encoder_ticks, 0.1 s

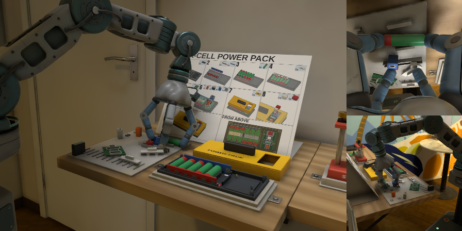R joints -5 42 46 66 28 85 100, 520 -271 836, -26 15 -95, -94 -28 22, 74, tips 0 -55 157, 55 0 157, 0 37 155, -36 0 154. Torso joints 490. Base. Camera -248 -485 1095, 94 23 -24, 24 -97 2
1996,2527,2574,2799,2362,3012,3186,74,0,-55,157,55,0,157,0,37,155,-36,0,154,490,0,0,2048

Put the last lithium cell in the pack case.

2027,2487,2551,2818,2382,3017,3168,59,0,-45,156,37,1,154,0,39,155,-37,0,155,490,0,0,2048
